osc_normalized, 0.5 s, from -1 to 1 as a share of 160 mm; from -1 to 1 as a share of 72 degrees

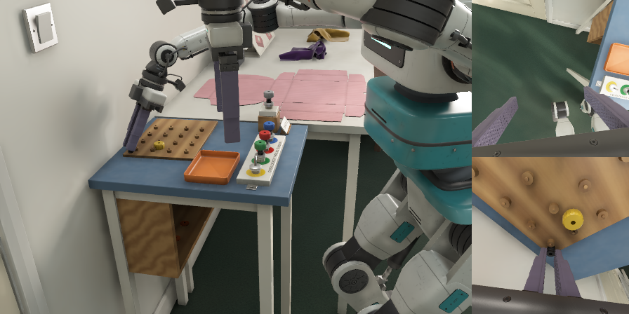R 712 -272 31, 44 19 -88, -39 92 0, 15. L 481 166 258, 0 0 -100, 0 -100 0, 128. Base. Camera 544 917 561, -9 -89 -45, -99 12 -4

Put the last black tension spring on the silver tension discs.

[-0.118, 0.068, 0.226, 0.001, -0.001, -0.015, 0.81, 0.000, 0.000, 0.000, 0.000, 0.000, 0.000, -1.00, 0.000, 0.000, 0.000]
